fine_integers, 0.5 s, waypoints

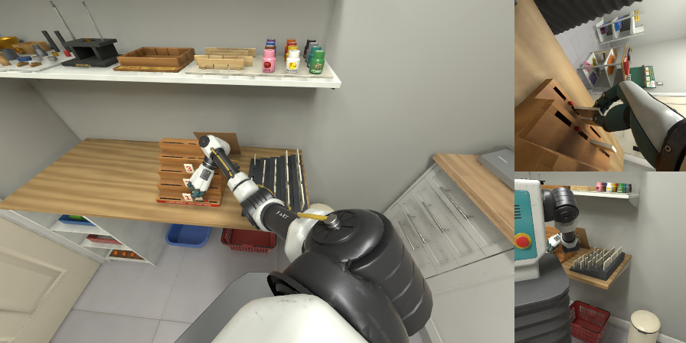R 555 -192 87, 44 38 -82, -65 76 1, 1, tips 15 39 125, 24 55 126, 7 55 126, -10 42 56, -22 42 51. Base. Head -45 46. Camera 51 -61 686, 49 -49 -72, -70 -71 0
55494,-19202,8683,-8774,23973,2848,149,1520,3858,12460,2422,5507,12572,690,5509,12550,-1008,4244,5595,-2203,4182,5105,0,0,0,-7813,7982

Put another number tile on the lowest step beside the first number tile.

55515,-19041,8404,-8969,24043,2970,0,1653,5118,12040,2223,4990,12410,611,4955,12298,-1062,4194,5655,-2165,4183,5093,-7,-5,0,-7788,7985
